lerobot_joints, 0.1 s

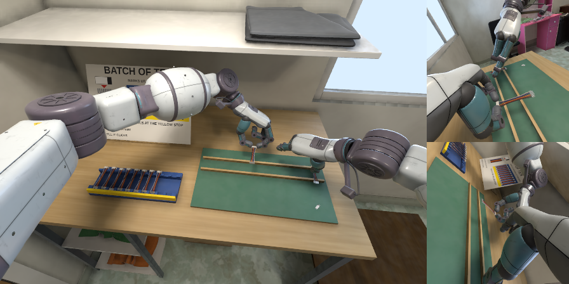R joints 55 72 -48 125 45 -38 1, 639 -279 106, 41 -11 -90, 59 79 17, 72, tips 22 -3 153, 22 124 154, 9 55 93. L joints 100 14 -90 65 123 -66 -52, 714 -151 80, -31 -3 -95, 12 99 -7, 3, tips 24 -41 133, 27 -73 136, 8 -56 78. Torso joints 469. Base. Head 0 46. Camera 203 -1 631, 70 0 -72, 0 -100 0
{"right_j1.pos": 55.1, "right_j2.pos": 72.3, "right_j3.pos": -48.2, "right_j4.pos": 125.3, "right_j5.pos": 44.8, "right_j6.pos": -38.1, "right_j7.pos": 0.8, "right_grip.pos": 61, "right_thumb_x.pos": 21.9, "right_thumb_y.pos": -3.1, "right_thumb_z.pos": 153.4, "right_index_x.pos": 21.6, "right_index_y.pos": 124.0, "right_index_z.pos": 154.3, "right_middle_x.pos": 8.6, "right_middle_y.pos": 54.7, "right_middle_z.pos": 92.8, "left_j1.pos": 99.7, "left_j2.pos": 13.8, "left_j3.pos": -90.2, "left_j4.pos": 65.1, "left_j5.pos": 122.5, "left_j6.pos": -65.8, "left_j7.pos": -52.4, "left_grip.pos": 3, "left_thumb_x.pos": 23.8, "left_thumb_y.pos": -41.3, "left_thumb_z.pos": 133.3, "left_index_x.pos": 27.2, "left_index_y.pos": -73.2, "left_index_z.pos": 135.8, "left_middle_x.pos": 8.4, "left_middle_y.pos": -56.3, "left_middle_z.pos": 78.4, "t1.pos": 469.2, "forward.pos": 0.0, "left.pos": 0.0, "turn_left.pos": 0.0, "pan.pos": -0.1, "tilt.pos": 45.7}

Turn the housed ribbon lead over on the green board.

{"right_j1.pos": 55.2, "right_j2.pos": 72.2, "right_j3.pos": -48.2, "right_j4.pos": 125.4, "right_j5.pos": 44.7, "right_j6.pos": -38.3, "right_j7.pos": 0.8, "right_grip.pos": 50, "right_thumb_x.pos": 21.9, "right_thumb_y.pos": 6.8, "right_thumb_z.pos": 153.3, "right_index_x.pos": 21.7, "right_index_y.pos": 113.7, "right_index_z.pos": 154.7, "right_middle_x.pos": 8.5, "right_middle_y.pos": 54.8, "right_middle_z.pos": 92.8, "left_j1.pos": 95.5, "left_j2.pos": 19.5, "left_j3.pos": -84.1, "left_j4.pos": 72.0, "left_j5.pos": 126.9, "left_j6.pos": -62.3, "left_j7.pos": -56.0, "left_grip.pos": 0, "left_thumb_x.pos": 24.4, "left_thumb_y.pos": -47.2, "left_thumb_z.pos": 130.5, "left_index_x.pos": 28.1, "left_index_y.pos": -67.5, "left_index_z.pos": 133.2, "left_middle_x.pos": 8.4, "left_middle_y.pos": -56.3, "left_middle_z.pos": 78.3, "t1.pos": 468.8, "forward.pos": 0.0, "left.pos": 0.0, "turn_left.pos": 0.0, "pan.pos": 0.0, "tilt.pos": 45.7}
